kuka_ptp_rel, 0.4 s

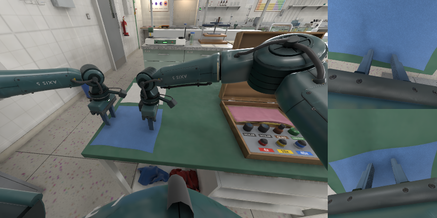R joints 109 -5 -112 78 -66 73 -14, 436 89 823, 0 0 -100, -100 2 0, 40. L joints 110 58 -113 107 -82 82 134, 443 286 824, 0 2 -100, -100 3 0, 40. Torso joints 245. Base. Head 6 40. Camera 114 8 1182, 76 8 -64, 10 -100 0

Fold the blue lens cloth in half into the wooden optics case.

R: PTP_REL {A1 -0.57, A2 -0.09, A3 -0.39, A4 0.02, A5 -0.44, A6 -0.53, A7 0.10}
L: PTP_REL {A1 -0.60, A2 -0.03, A3 -0.18, A4 -0.03, A5 -0.41, A6 -0.57, A7 -0.42}
